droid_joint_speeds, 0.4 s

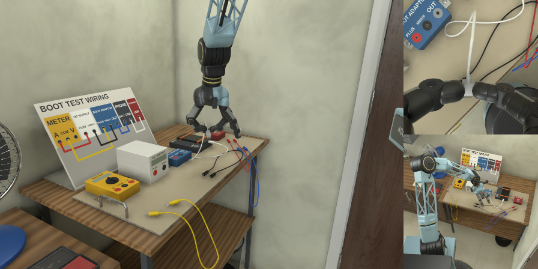R joints -13 47 -46 111 46 30 96, 659 -290 159, 10 -23 -97, -91 -42 1, 8, tips 0 -19 159, 30 96 175, 0 12 161, -30 96 175. Torso joints 595. Base. Camera 449 606 452, 24 -92 -32, -97 -26 0

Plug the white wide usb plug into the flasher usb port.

[0.32, -0.16, 0.33, 0.16, 0.19, -0.54, -0.68, 1.00, 0.000, 0.000, 0.000, 0.000, 0.000, 0.000, 0.000, -0.002, -0.002, 0.000, -0.002, 0.002, 0.003, 0.000, 0.000, 0.000]
